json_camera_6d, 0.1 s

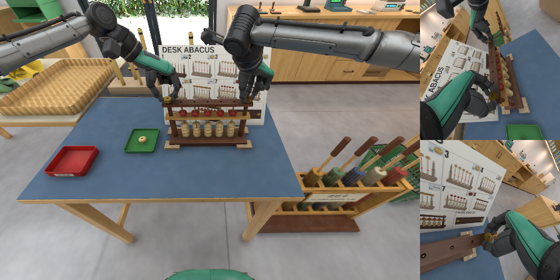R 116 -134 506, 1 68 73, 64 -56 52, 18, tips 16 29 124, 24 62 126, 6 64 125, -10 40 64, -21 39 58. L -135 -133 505, -1 69 73, -94 23 -24, 18, tips 15 -31 123, 24 -65 125, 6 -63 124, -10 -40 62, -21 -39 56. Base. Camera 474, 0 -68 -74
{"right": {"position": [0.116, -0.134, 0.506], "rotation": [-0.766, -0.464, 0.445, 0.643, -0.564, 0.518], "gripper": 0.018, "thumb": [0.016, 0.029, 0.124], "index": [0.024, 0.062, 0.126], "middle": [0.006, 0.064, 0.125], "ring": [-0.010, 0.040, 0.064], "little": [-0.021, 0.039, 0.058]}, "left": {"position": [-0.135, -0.133, 0.505], "rotation": [0.331, 0.687, -0.646, -0.943, 0.232, -0.237], "gripper": 0.018, "thumb": [0.015, -0.031, 0.123], "index": [0.024, -0.065, 0.125], "middle": [0.006, -0.063, 0.124], "ring": [-0.010, -0.040, 0.062], "little": [-0.021, -0.039, 0.056]}, "base": [0.000, 0.000, 0.000]}

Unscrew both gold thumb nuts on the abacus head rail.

{"right": {"position": [0.116, -0.133, 0.505], "rotation": [-0.974, -0.161, 0.157, 0.225, -0.715, 0.662], "gripper": 0.003, "thumb": [0.016, 0.045, 0.119], "index": [0.023, 0.052, 0.123], "middle": [0.006, 0.056, 0.122], "ring": [-0.010, 0.040, 0.061], "little": [-0.020, 0.039, 0.055]}, "left": {"position": [-0.135, -0.133, 0.504], "rotation": [0.724, 0.505, -0.470, -0.690, 0.524, -0.499], "gripper": 0.002, "thumb": [0.017, -0.044, 0.120], "index": [0.022, -0.057, 0.122], "middle": [0.005, -0.056, 0.122], "ring": [-0.010, -0.040, 0.060], "little": [-0.020, -0.040, 0.055]}, "base": [0.000, 0.000, 0.000]}
